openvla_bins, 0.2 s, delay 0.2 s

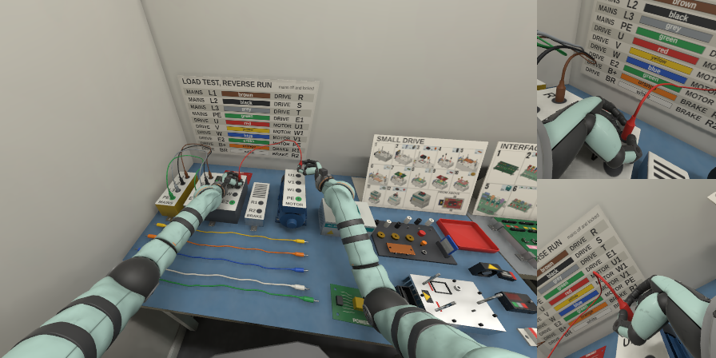R 113 -53 683, -85 -21 48, 51 -58 64, 1, tips 16 29 89, 15 48 91, 6 38 53. L -117 -2 771, 76 -1 64, 53 57 -62, 10, tips 15 -24 90, 15 -55 91, 5 -36 62. Base. Head -7 36. Camera 602, 1 -75 -66

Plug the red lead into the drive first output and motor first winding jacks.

127 132 133 134 130 126 0 128 128 128 128 128 128 128 128 128 128 128 128 128 128 128 30 128 128 128 128 128 128 128 128 128 128 128 128 128 128
